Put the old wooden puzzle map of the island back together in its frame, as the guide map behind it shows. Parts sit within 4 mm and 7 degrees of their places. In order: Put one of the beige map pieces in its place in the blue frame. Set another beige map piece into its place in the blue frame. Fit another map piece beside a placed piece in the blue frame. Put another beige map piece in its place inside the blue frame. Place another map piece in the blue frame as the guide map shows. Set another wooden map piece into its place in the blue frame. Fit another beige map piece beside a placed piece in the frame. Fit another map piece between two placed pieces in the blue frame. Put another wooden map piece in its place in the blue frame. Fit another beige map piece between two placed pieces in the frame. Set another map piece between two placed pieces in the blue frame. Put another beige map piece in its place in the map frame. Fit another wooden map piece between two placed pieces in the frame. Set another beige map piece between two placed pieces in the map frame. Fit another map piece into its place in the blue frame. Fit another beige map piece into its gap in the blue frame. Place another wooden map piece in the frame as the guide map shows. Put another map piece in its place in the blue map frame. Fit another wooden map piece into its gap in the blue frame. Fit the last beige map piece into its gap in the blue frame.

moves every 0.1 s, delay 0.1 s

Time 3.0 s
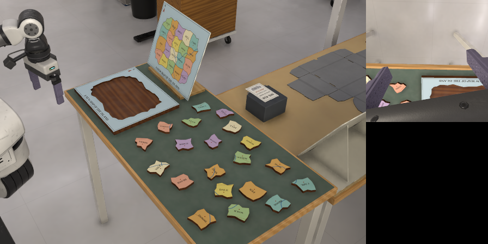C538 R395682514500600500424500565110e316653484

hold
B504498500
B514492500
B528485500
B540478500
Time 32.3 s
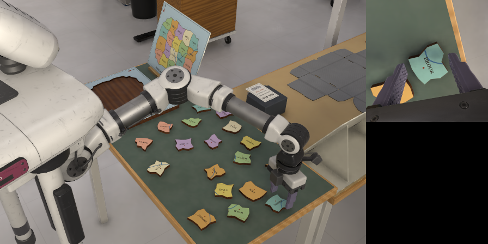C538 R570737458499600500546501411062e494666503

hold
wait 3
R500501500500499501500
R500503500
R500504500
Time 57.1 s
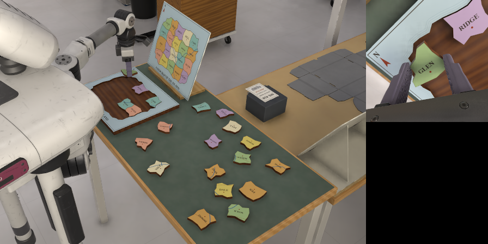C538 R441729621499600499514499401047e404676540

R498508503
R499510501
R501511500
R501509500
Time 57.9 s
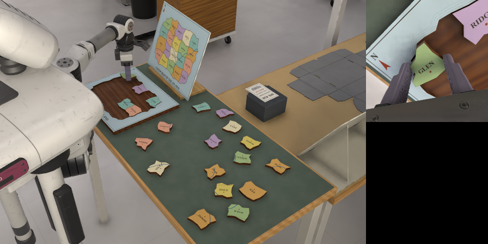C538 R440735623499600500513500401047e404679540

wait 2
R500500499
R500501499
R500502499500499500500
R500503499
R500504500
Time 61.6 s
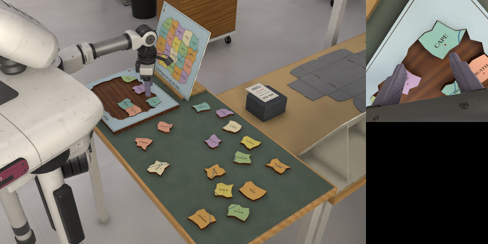C538 R466730587499600500495500400063e393674536

R537500448500507500500
R538500448499507500500
R537501449499508500500
R537500449499508500500
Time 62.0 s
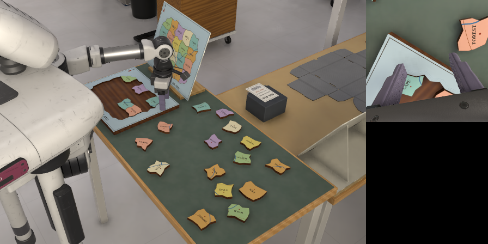C538 R482730564499600501484500401063e397672538

R537500449499508500500
R537500448500508500500
R536500448500508499500
R536500449499507499500
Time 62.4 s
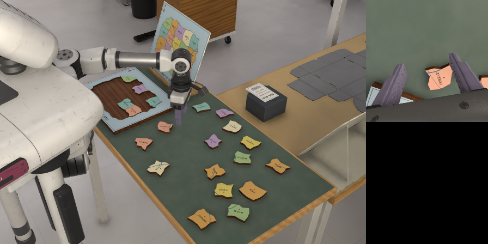C538 R498730543499600501473500404063e409671540

R536500449499507500500
R537500449500508500500
R537500449500508500500e548501498
R536500449500508500500
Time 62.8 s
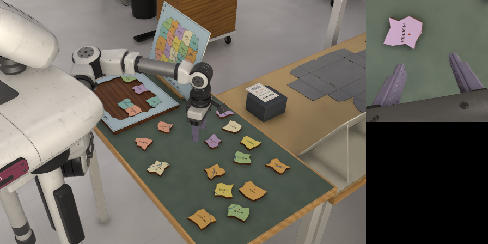C538 R513730521499600501462500408063e426669540

R536500449499508500500
R537500449499507499500
R537500449500507499500
R536500449500508500500
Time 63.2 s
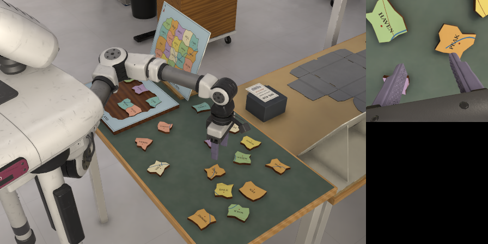C538 R529730499499600500452500412063e448669537

R535502450500508500500
R534506452500507500500
R530509458500506499500
R524511466500505499500
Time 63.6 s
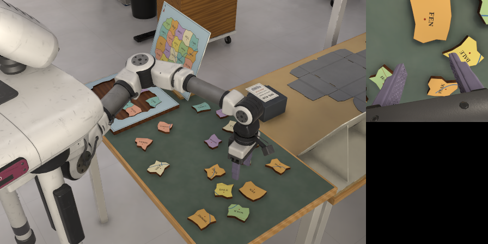C538 R544731478499600501442500418063e470670527

R515513479500503499500
R509512488500502500500
R504509495
R501507499
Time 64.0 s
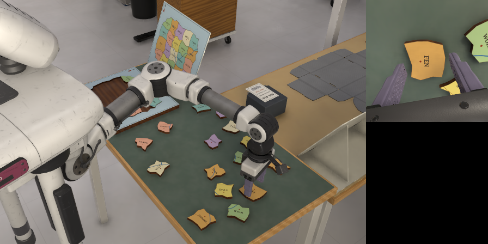C538 R551736467499600501438500422063e480672520

hold
hold
hold
hold
hold
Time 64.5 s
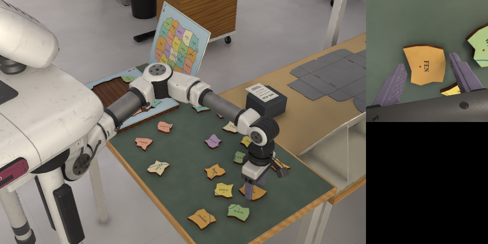C538 R552738467499600501438500422063e480673520

hold
R501502500500499500500
R501503500
R500505500
R500505500
R500506500
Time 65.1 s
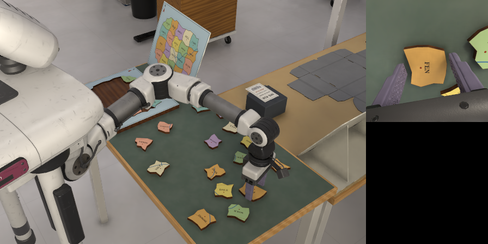C538 R552739467499600501439500421063e480674520

R500505500
R500505500
R500503500
hold
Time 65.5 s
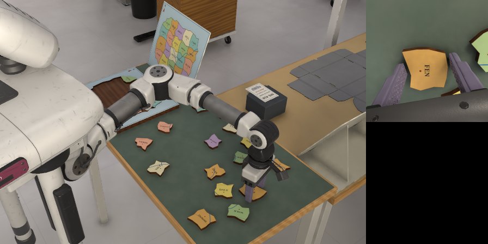C538 R552741467499600501438500421063e481675520

R500500500500500500482
hold
hold
hold
hold
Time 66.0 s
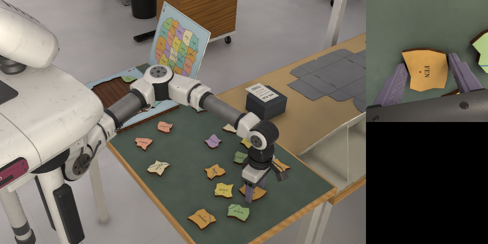C538 R552741467499600501438500421055e481675520

hold
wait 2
R500496500
R499490500
R498484502500499500500
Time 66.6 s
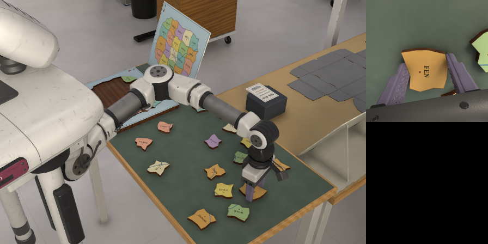C538 R552740467499600501439500421055e481675520

R495480505500497500500
R489477512500492500500
R481478521500487500500
R471483532500481500500
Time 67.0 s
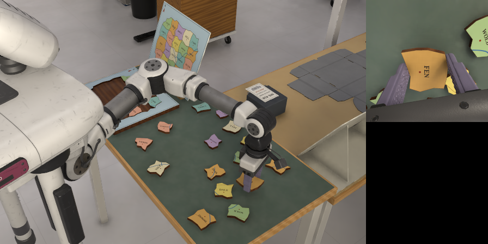C538 R548731471499600501445500416055e477670522

R463489540500476500500e454493526
R459495545500473500500
R458499547500472501500
R457500547500472501500
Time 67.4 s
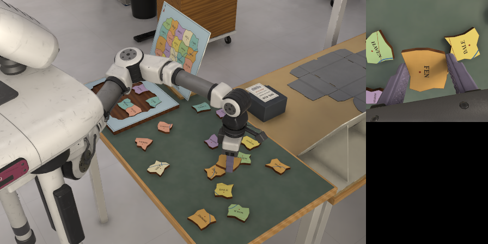C538 R533727488500600501478501402055e459667532

R457500546500472500500
R457500547500471500500
R457500548500471501500
R457500548500472501500
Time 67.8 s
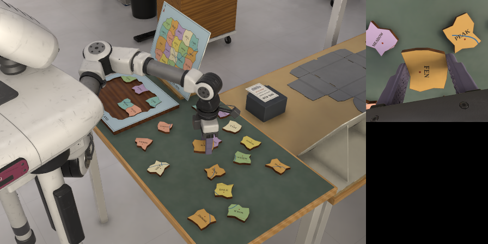C538 R514727508500600500520500402055e434664539

R457500547500472500500
R457500547500472500500
R457500547500472501500
R457500547500471501500e456502491
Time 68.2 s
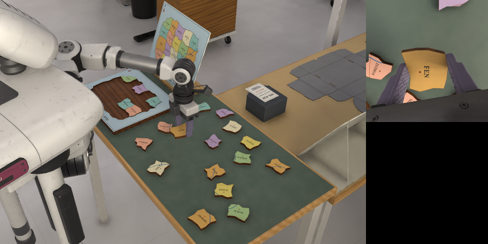C538 R496727528500600500558500419055e410663538

R457500547500471500500e458502489
R458500547500472500500
R458500548501472500500
R457500548501472501500
